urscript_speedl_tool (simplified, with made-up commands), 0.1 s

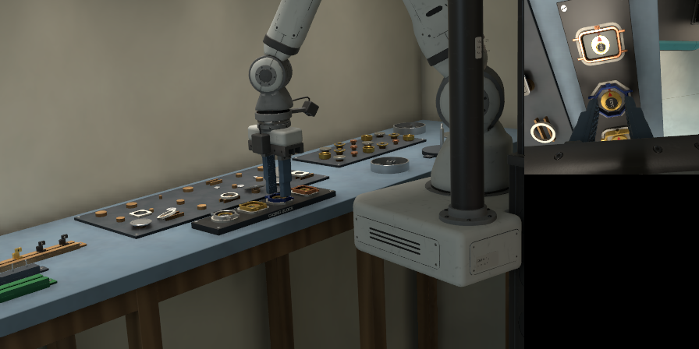R 4 422 1625, 0 100 0, 62 0 -78, 31. Camera 454, -2 23 97, 100 6 0

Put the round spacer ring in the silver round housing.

speedl(in_tool([-0.008, -0.024, -0.053, -0.01, 0.00, 0.35]), a=5)
rq_move(182)
